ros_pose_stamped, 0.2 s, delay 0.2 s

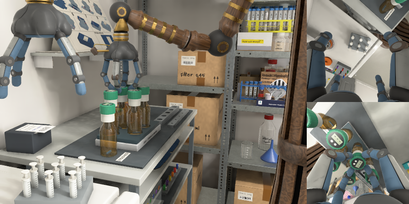R 577 4 210, 0 -1 -100, 30 -95 1, 50, tips 0 -36 178, 36 -6 178, 7 34 177, -33 5 177. L 476 452 291, 0 0 -100, -1 -100 0, 195, tips 0 110 179, 110 0 179, 0 -110 179, -110 0 179. Base. Camera -71 910 398, 48 -85 -22, -87 -49 1
right_pose: {position: {x: 0.5771, y: 0.0036, z: 0.2101}, orientation: {x: 0.988, y: 0.152, z: -0.001, w: 0.003}}
right_gripper: {position: 0.0503}
right_thumb: {thumb_x: 0.0000, thumb_y: -0.0360, thumb_z: 0.1779}
right_index: {index_x: 0.0358, index_y: -0.0058, index_z: 0.1781}
right_middle: {middle_x: 0.0075, middle_y: 0.0339, middle_z: 0.1771}
right_ring: {ring_x: -0.0335, ring_y: 0.0046, ring_z: 0.1765}
left_pose: {position: {x: 0.4760, y: 0.4517, z: 0.2913}, orientation: {x: 1.000, y: -0.005, z: -0.001, w: 0.000}}
left_gripper: {position: 0.1954}
left_thumb: {thumb_x: 0.0000, thumb_y: 0.1097, thumb_z: 0.1788}
left_index: {index_x: 0.1098, index_y: 0.0000, index_z: 0.1788}
left_middle: {middle_x: 0.0000, middle_y: -0.1098, middle_z: 0.1788}
left_ring: {ring_x: -0.1098, ring_y: 0.0000, ring_z: 0.1788}
base: {forward: 0.0000, left: 0.0000, turn_left: 0.000}

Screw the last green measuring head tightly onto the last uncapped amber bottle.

right_pose: {position: {x: 0.5767, y: 0.0035, z: 0.2281}, orientation: {x: 0.988, y: 0.157, z: -0.001, w: 0.003}}
right_gripper: {position: 0.0527}
right_thumb: {thumb_x: 0.0000, thumb_y: -0.0380, thumb_z: 0.1779}
right_index: {index_x: 0.0378, index_y: -0.0058, index_z: 0.1781}
right_middle: {middle_x: 0.0075, middle_y: 0.0359, middle_z: 0.1771}
right_ring: {ring_x: -0.0355, ring_y: 0.0046, ring_z: 0.1765}
left_pose: {position: {x: 0.4760, y: 0.4517, z: 0.2911}, orientation: {x: 1.000, y: -0.005, z: -0.001, w: 0.000}}
base: {forward: 0.0001, left: 0.0000, turn_left: 0.000}
